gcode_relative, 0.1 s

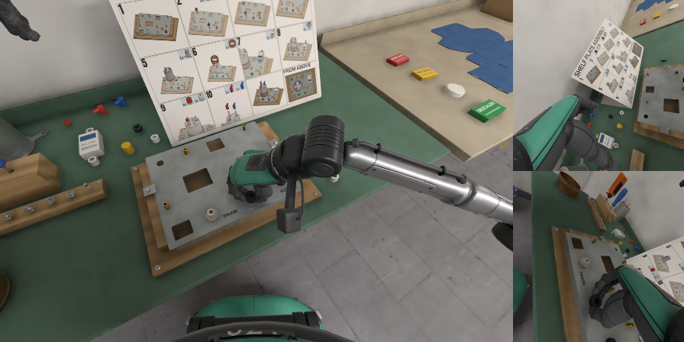R 359 0 64, 7 -3 -100, 35 94 0, 18, tips 15 29 124, 23 62 125, 6 63 125, -10 43 56, -22 42 51. L 436 333 330, 0 0 -100, -94 34 0, 96, tips 15 12 123, 21 -106 124, 4 -106 125, -13 -107 122, -28 -104 102. Base. Head -2 47. Camera 138 -3 470, 57 -2 -82, -4 -100 1

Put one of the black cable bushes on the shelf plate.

T1 G91 G1 X1.7 Y-0.5 Z0.2 A0.2 B1.2 C0.0 S3.7
